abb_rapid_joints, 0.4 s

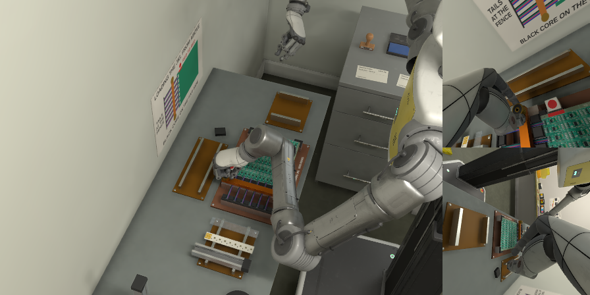R joints 31 87 -45 97 142 -68 -147, 513 -426 211, 48 43 -76, -67 74 0, 3, tips 16 37 135, 17 65 136, 7 47 80, -11 43 71. L joints 34 20 -64 102 2 -91 84, 577 32 67, 0 1 -100, -98 -19 0, 7, tips 16 -35 133, 17 -69 135, 7 -47 75, -11 -44 66. Torso joints 820. Base. Camera 318 1043 1465, 17 -62 -77, -96 -28 1
T_ROB_R: MoveAbsJ [31.1,86.6,-44.7,96.8,142.2,-68.0,-147.1], vmax, fine, tool0;
T_ROB_R: g_MoveTo 3.0;
T_ROB_R: Set_thumb [16.2,36.8,134.7];
T_ROB_R: Set_index [17.3,64.6,135.8];
T_ROB_R: Set_middle [6.5,47.4,79.9];
T_ROB_R: Set_ring [-10.7,43.3,70.9];
T_ROB_L: MoveAbsJ [33.6,20.5,-64.4,101.5,1.6,-91.0,83.6], vmax, fine, tool0;
T_ROB_L: g_MoveTo 6.9;
T_ROB_L: Set_thumb [16.0,-34.6,133.2];
T_ROB_L: Set_index [16.6,-68.5,134.7];
T_ROB_L: Set_middle [7.1,-46.8,75.1];
T_ROB_L: Set_ring [-10.7,-43.9,66.3];
Set_torso [820.2];
Set_base [0.0,0.0,0.0];

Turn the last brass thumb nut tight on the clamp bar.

T_ROB_R: MoveAbsJ [31.1,86.5,-44.7,96.4,142.2,-68.2,-147.2], vmax, fine, tool0;
T_ROB_R: g_MoveTo 3.1;
T_ROB_R: Set_thumb [16.1,37.0,134.7];
T_ROB_R: Set_index [16.8,64.6,136.0];
T_ROB_R: Set_middle [6.5,47.3,79.4];
T_ROB_R: Set_ring [-10.7,43.3,70.3];
T_ROB_L: MoveAbsJ [41.1,35.9,-71.5,106.3,22.4,-56.7,49.5], vmax, fine, tool0;
T_ROB_L: g_MoveTo 0.0;
T_ROB_L: Set_thumb [19.8,-71.6,115.4];
T_ROB_L: Set_index [23.8,-31.7,115.9];
T_ROB_L: Set_middle [7.2,-46.9,70.1];
T_ROB_L: Set_ring [-10.7,-45.1,61.4];
Set_base [0.1,-0.1,0.0];
